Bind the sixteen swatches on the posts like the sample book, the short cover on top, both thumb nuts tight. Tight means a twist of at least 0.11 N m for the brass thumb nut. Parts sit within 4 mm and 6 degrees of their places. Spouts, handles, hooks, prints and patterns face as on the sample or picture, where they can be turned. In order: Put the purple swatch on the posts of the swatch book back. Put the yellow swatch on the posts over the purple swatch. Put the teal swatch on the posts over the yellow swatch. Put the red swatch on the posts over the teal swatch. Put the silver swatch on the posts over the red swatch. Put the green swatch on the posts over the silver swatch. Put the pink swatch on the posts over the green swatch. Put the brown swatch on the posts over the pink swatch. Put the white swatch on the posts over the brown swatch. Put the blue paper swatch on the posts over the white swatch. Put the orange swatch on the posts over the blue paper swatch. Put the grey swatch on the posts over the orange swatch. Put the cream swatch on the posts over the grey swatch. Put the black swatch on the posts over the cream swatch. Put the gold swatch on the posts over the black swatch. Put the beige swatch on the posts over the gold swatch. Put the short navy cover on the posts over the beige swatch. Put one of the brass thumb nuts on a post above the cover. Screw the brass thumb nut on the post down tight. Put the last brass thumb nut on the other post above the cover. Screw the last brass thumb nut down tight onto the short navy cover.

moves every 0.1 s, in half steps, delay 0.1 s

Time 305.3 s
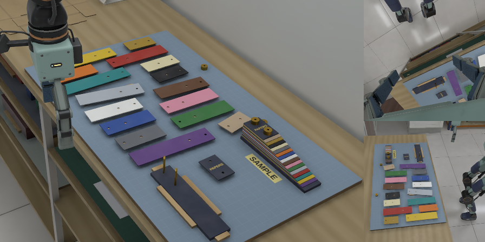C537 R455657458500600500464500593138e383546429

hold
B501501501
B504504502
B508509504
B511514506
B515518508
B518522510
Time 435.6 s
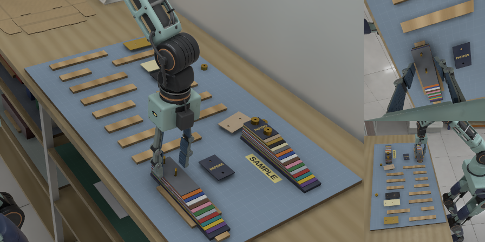C537 R510703487501600500583499556055e454577524

R498464529500490500500
R496480554499482502500
R495494586499470502500
R492500604500462500500
R492500616500460500500
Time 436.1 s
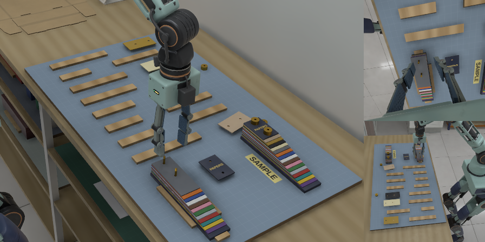C537 R509696499500600500574500567055e447572529

R490500620500458500500
R492500621500458500500
R491500622502458501500e476502544
R492500621502458501500
R491502622502458501500
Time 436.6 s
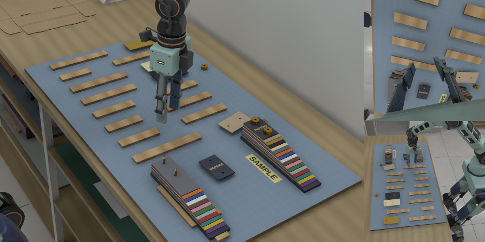C537 R507696532501600500542500591055e440570541

R493500619500458500500
R492500621500456500500
R491500622502458501500
R492500621502460501500
R493502619501458498500
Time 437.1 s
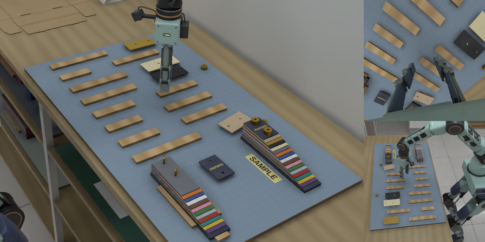C537 R504696565500600500502500600055e436573552

R492502621503458499500
R490506620502458501500
R493514619500458500500
R491524613501460498500
R492530600503464499500
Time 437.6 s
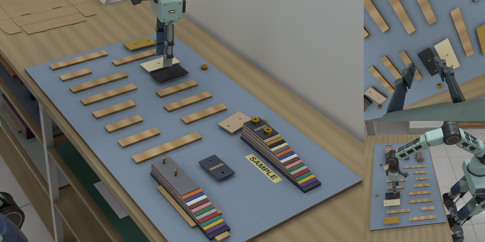C537 R502698599500600500462500593055e436584563

R494530574503474499500e506550535
R499528547503484499500
R499518522503492499500
R501508507
hold
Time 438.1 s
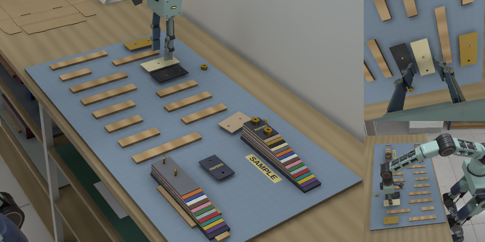C537 R501705617500600501443499582055e437595571

R500500500500500500500
hold
hold
R500504500
R500508500
R500516500
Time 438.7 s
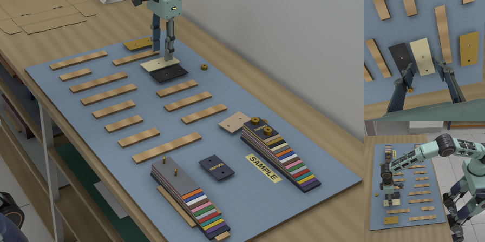C537 R501706617500600501443499582055e437595571

R500522500
R500526500
R500526500
R500520500
R500510500
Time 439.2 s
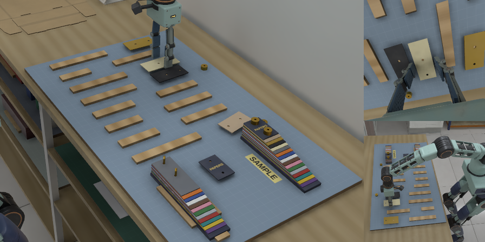C537 R501712617500600501443499582055e439599572

hold
hold
R500500500500500500491
hold
hold
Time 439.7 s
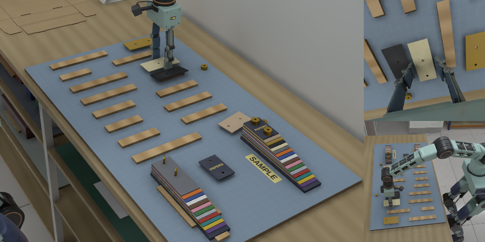C537 R501713617500600501443499582052e439599572

hold
hold
R500500500500500500496
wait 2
R500492500
R500480500
R500454496500498500500
R500436487500496500500
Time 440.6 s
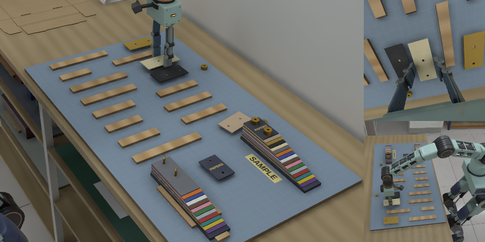C537 R501709617500600501443499582049e439598571

R503432461499486502500
R506444430499476502500
R508466400499468502500
R511488383500462500500
R511498374500458500500
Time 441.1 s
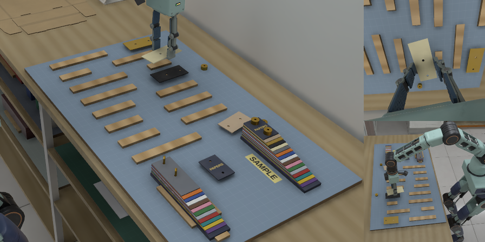C537 R502695599500600501427499568049e437583561

R510500371499456502500
R510500371499456502500
R510500371497456501500
R510500371497456501500e511474438
R511500374500456500500e511478438
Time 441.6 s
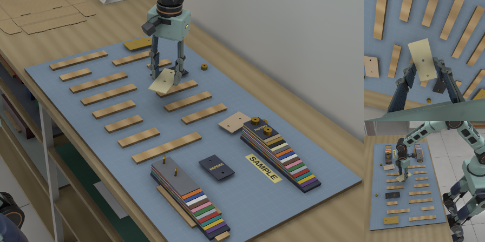C537 R505695563500600501405500533049e441571541

R510500371500456500500e512482431
R510500371500456500500
R510500371499456502500
R512498372498456499500
R510500371498456499500
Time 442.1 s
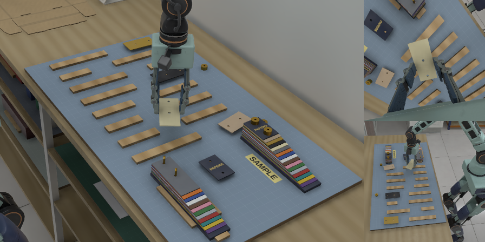C537 R508695527500600501400500491049e444566522

R508500375500456500500
R510500376500456500500
R510502380500458500500
R508504400498466499500
R506508426498476499500
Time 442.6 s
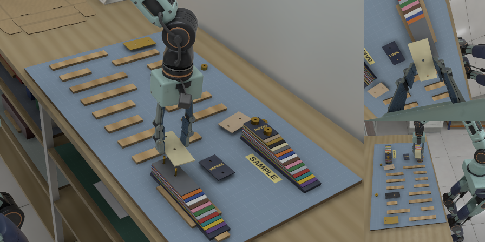C537 R510696493500600501412501452049e446567501

R504512459498484499500
R502518483
R502514496
R500506500
hold
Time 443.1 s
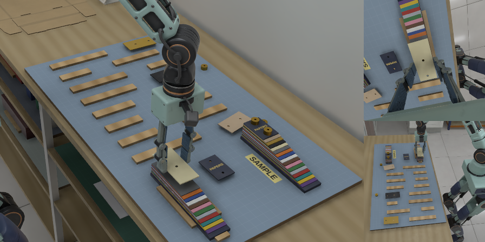C537 R511699485500600500417501444049e447569495

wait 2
R500502500
R500504500
R499506502
R499510502
R500512500
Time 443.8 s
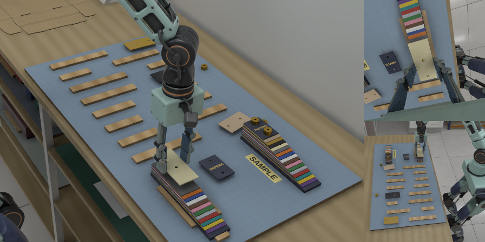C537 R511700485501600500417501444049e448570495

R500510500
R500510500
R500510500
R500510500
R500510500
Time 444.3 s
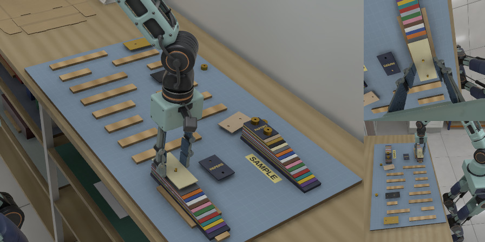C537 R511703485501600500417501444049e449571495

R500508500
R500504500
hold
hold
R500500500500498500510
R500500500500498500506
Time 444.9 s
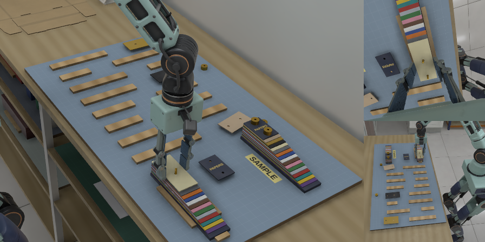C537 R511704485501600500417501444049e450572495

hold
hold
R500496500
R500488500
R499476502502502501500
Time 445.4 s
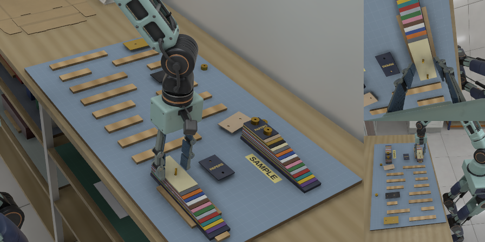C537 R511704485501600500417501444055e450572494

R499464506
R500464521500508500500e485482524
R499478545500518500500
R500490572499528502500
R498498597499536502500
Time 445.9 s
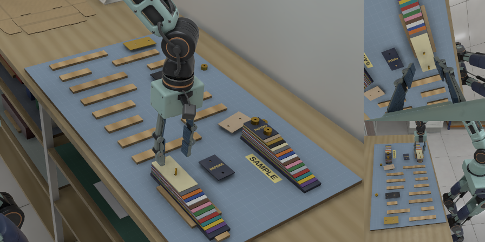C537 R511697491500600501414501450055e446568499

R498500613498542499500
R499500620498544499500
R498498622500546500500
R498500622500548500500
R497500619500546500500
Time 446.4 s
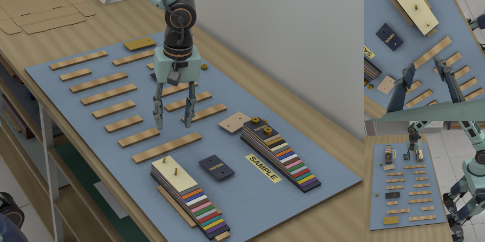C537 R510696521500600500401500487055e446567517

R498500622500546500500
R498500622502546501500
R498500622502546501500
R497502619500546500500
R497502619501546498500
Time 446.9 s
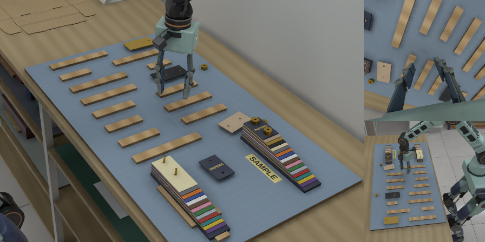C537 R510696555499600501405499531055e444572536

R497504619501546498500e485534574
R498508622500546500500
R497518619500544500500
R498528610501542498500
R498530588501534498500
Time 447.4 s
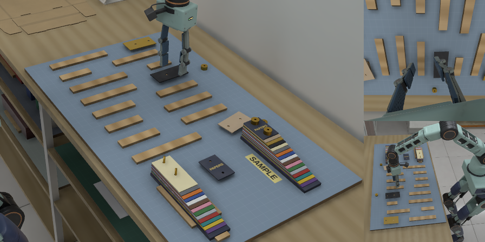C537 R509698588499600500427499568055e442583556

R498530563503524499500
R500524534503514499500
R502512513
R501504503
hold
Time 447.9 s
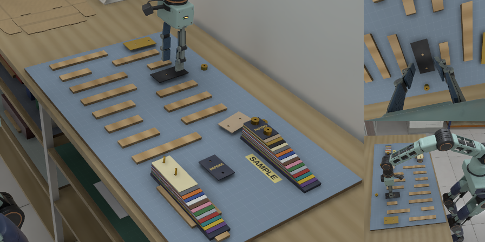C537 R509705603500600501442499581055e442593565

R501500498500500500500
hold
hold
R500502500
R500506500
R500516500
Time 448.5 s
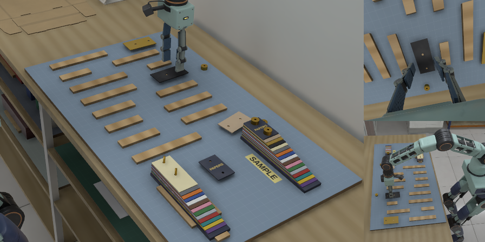C537 R509705603500600501442499581055e442593565

R500524500
R500528500
R500526500
R500520500
R500510500
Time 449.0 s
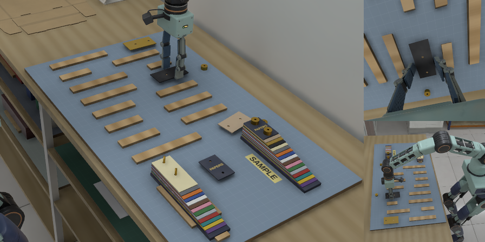C537 R509712603500600501442499581055e444596566

hold
hold
R500500500500500500491
hold
hold
hold
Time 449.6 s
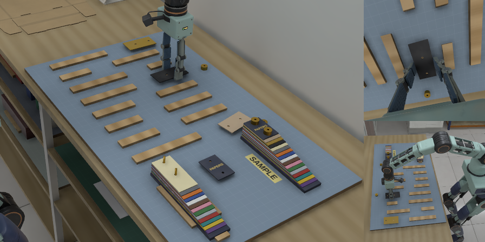C537 R509713603500600501442499581049e444597566

hold
R500500500500500500496
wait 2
R500492500
R500480500
R500456496
R500436487500496500500
R500434462500484500500
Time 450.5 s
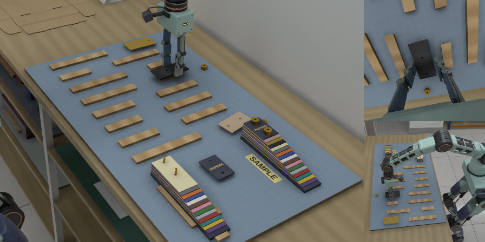C537 R509708602500600501442499581049e443594565

R502444433500474500500
R502466403499464502500
R501486385499456502500
R501498376499452502500
R501498371499452502500e507462436
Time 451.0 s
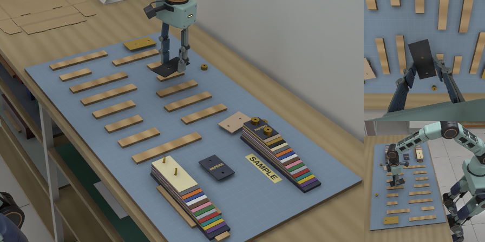C537 R509696582500600501422500562049e442578551

R500500373499452502500
R500500373498450499500
R503500372498450499500
R502500374499452502500
R501500376499450502500
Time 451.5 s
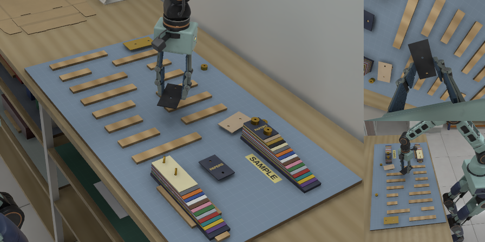C537 R510696546501600501402501519049e444569532

R500500373500450500500
R500500373500452500500
R503500372498450499500
R501500376497452501500
R500500382499454502500
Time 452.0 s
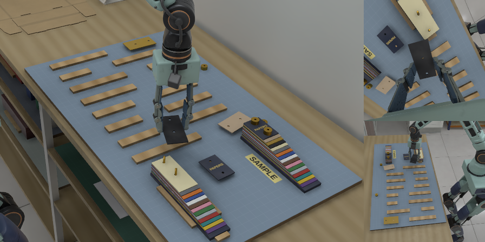C537 R510696511500600501404501473049e445566511

R501504401500462500500
R502510428500472500500
R501514460498484499500
R501516485498492499500
R499512497
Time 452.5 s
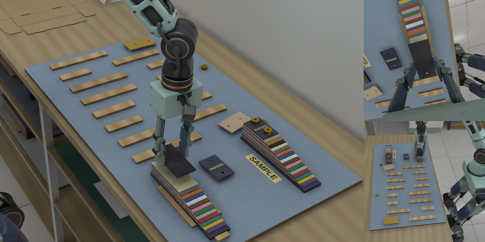C537 R510697487500600500417500445049e446568496

R500508500
hold
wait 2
R500500500
R500504500
R500506500
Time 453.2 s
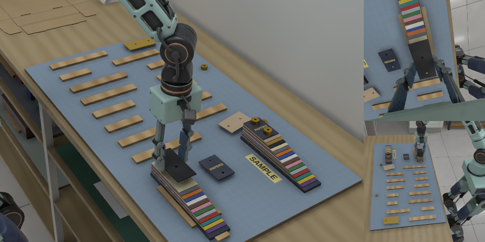C537 R510699487500600500417500444049e447569496

R500508500
R500508500
R500510500
R500510500
R500508500e506504506
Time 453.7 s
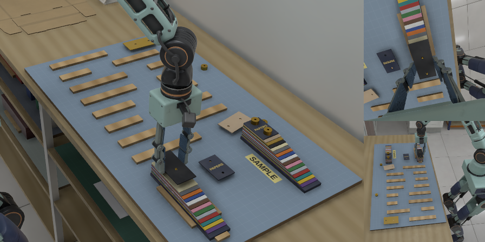C537 R510702487500600500417500444049e448570496

R500508500e504504505
R500508500e504504502
R500506500
hold
hold
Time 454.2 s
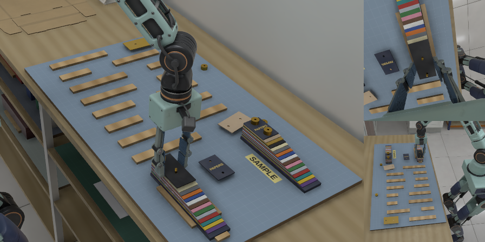C537 R510704487500600500417500444049e450571497

hold
R500500500500500500510
R500500500500500500506
hold
hold
R500496500
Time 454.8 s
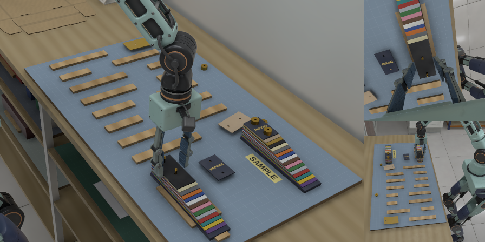C537 R510704487500600500417500444055e450571497

R500488500
R499476502
R499466506500502500500
R495468522500506500500
R491480545500514500500
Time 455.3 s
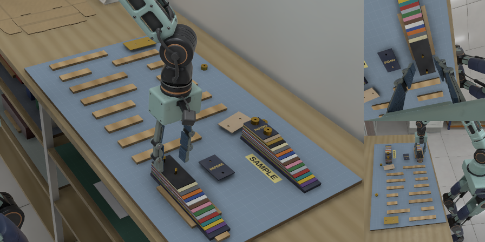C537 R510699488500600500417500444055e447569497

R485492574502522501500
R482498597500528500500
R478500613500534500500
R479500620500536500500
R479500620499536502500
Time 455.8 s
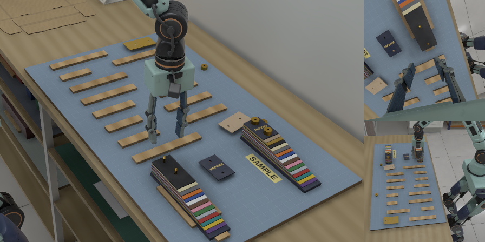C537 R506696509501600500407501464055e443565509

R478500617500534500500
R477500619502534501500
R477500619502536501500
R479500620500536500500e483508570
R478500617500534500500e480512571
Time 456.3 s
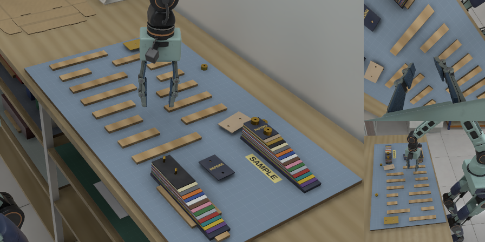C537 R500696543500600500400500497055e440564527

R477500619500534500500
R479500618502536501500
R479500618503536499500
R478500617501536498500
R477500619500534500500
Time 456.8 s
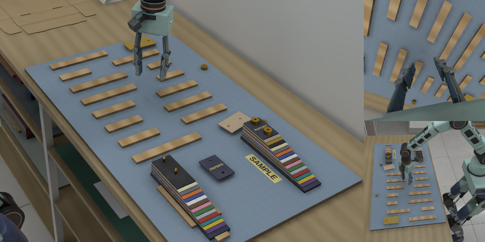C537 R494696576500600501405500531055e434569546

R478500622500534500500
R479500620501536498500
R478500617503536499500
R477504619502536501500
R479510620500536500500
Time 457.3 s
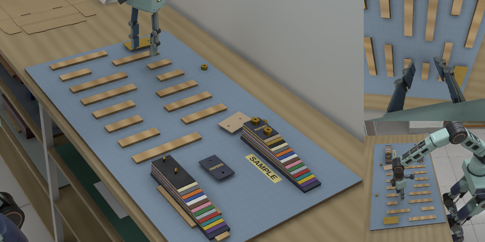C537 R487696609500600500420500560055e429579564

R479520616501534498500
R478528609503530499500
R483530586503524499500
R490530561503518499500
R494522536503512499500
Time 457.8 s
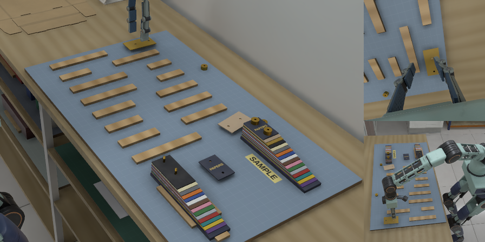C537 R482702639499600500442500581055e427598579

R500512513
R501506503
hold
hold
hold
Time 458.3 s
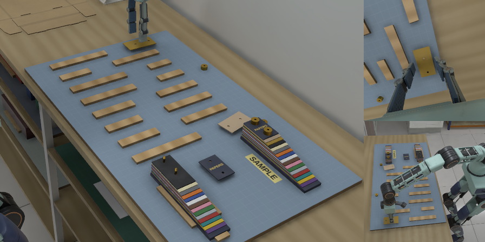C537 R481705644500600501446499584055e428603581

R500502500
R502506501
R500516500
R500524500
R500528500
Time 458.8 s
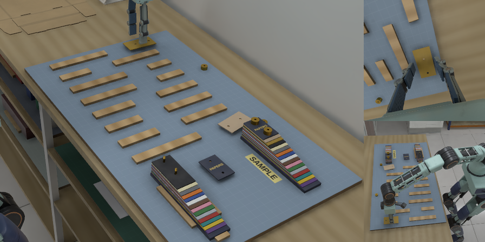C537 R481708644500600501446499584055e428604582

R500526500
R500518500
R500508500
hold
R500502500500500500491
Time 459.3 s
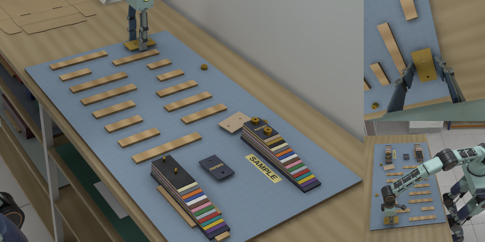C537 R481712644500600501446499584055e429607582

hold
R500500500
hold
hold
R500500500500500500496
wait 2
R500492500
R501482498e493490501
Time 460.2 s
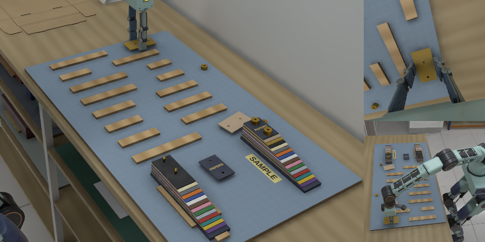C537 R481713644500600501446499584049e429607582

R500460496500498500500e488476496
R500440491500496500500
R507432470500492500500
R512442443500484500500
R519464415499476502500
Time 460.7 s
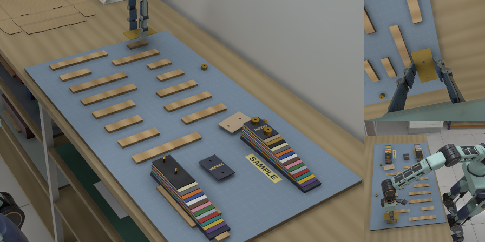C537 R482701641500600501443499582049e426598580

R521482393497470501500
R521494384497466501500
R523498381500466500500
R524500379500466500500
R524500379497466501500
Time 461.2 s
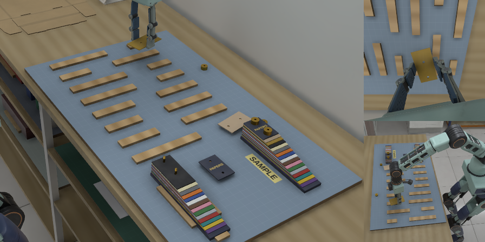C537 R487695612500600502422499563049e429579565

R523500381497466501500
R523500381497466501500e517468443
R523500381499466502500e517472443
R523500381500464500500
R523500381498464499500
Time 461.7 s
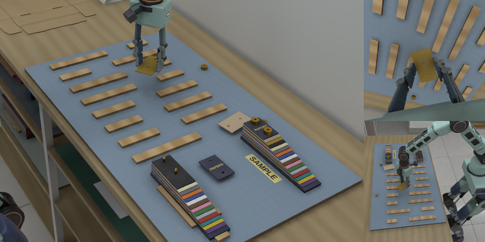C537 R494695579500600501406500535049e434569548

R523500381498466499500
R523500381499466502500
R524500379499466502500
R526500380500466500500
R523500381498466499500
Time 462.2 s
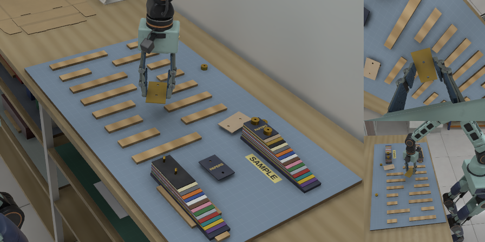C537 R500696545500600501400500502049e439565529

R523500381498464499500
R523500381500464500500
R522500383500466500500e515506442
R523500381498466499500
R523500385498466499500
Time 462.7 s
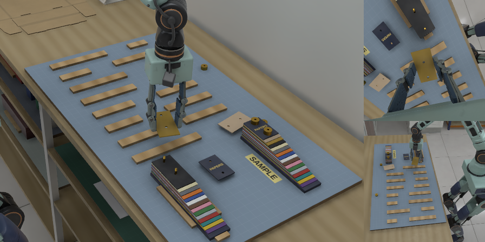C537 R506696512500600501405500469049e443565511

R522500391500468500500
R517506414500476500500
R512510440498482499500
R506514467498490499500
R502516488
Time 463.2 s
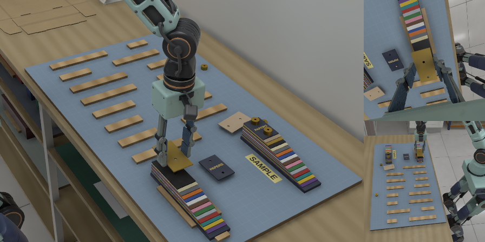C537 R511697486500600501416501445049e447568497

R501512498
R500506500
hold
R500502500500498500500
hold
